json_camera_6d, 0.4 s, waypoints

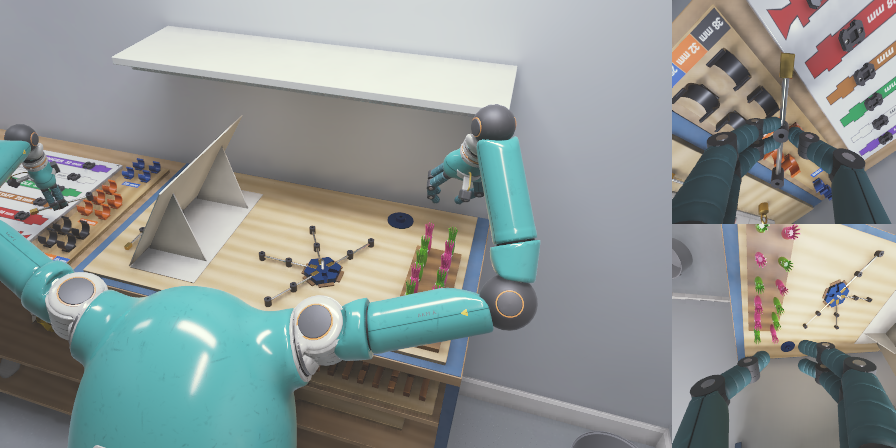R 234 -59 1143, -15 47 87, -97 -22 -5, 31, tips 0 -24 146, 12 24 147, -12 23 147. L -769 -65 1527, -1 61 79, -49 -69 53, 6, tips 0 12 144, 12 -11 146, -12 -10 146. Base. Camera 975, 0 -80 -60
{"right": {"position": [0.234, -0.059, 1.143], "rotation": [-0.165, 0.857, -0.488, -0.975, -0.217, -0.052], "gripper": 0.031, "thumb": [0.000, -0.024, 0.146], "index": [0.012, 0.024, 0.147], "middle": [-0.012, 0.023, 0.147]}, "left": {"position": [-0.769, -0.065, 1.527], "rotation": [-0.872, 0.384, -0.302, -0.489, -0.693, 0.530], "gripper": 0.006, "thumb": [0.000, 0.012, 0.144], "index": [0.012, -0.011, 0.146], "middle": [-0.012, -0.010, 0.146]}, "base": [0.000, 0.000, 0.000]}

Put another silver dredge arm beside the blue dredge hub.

{"right": {"position": [0.234, -0.059, 1.143], "rotation": [-0.165, 0.857, -0.488, -0.975, -0.217, -0.052], "gripper": 0.031, "thumb": [0.000, -0.024, 0.146], "index": [0.012, 0.024, 0.147], "middle": [-0.012, 0.023, 0.146]}, "left": {"position": [-0.648, -0.128, 1.445], "rotation": [-0.898, 0.345, -0.272, -0.439, -0.688, 0.578], "gripper": 0.000, "thumb": [0.000, -0.006, 0.136], "index": [0.012, 0.007, 0.137], "middle": [-0.012, 0.008, 0.137]}, "base": [0.000, 0.000, 0.000]}
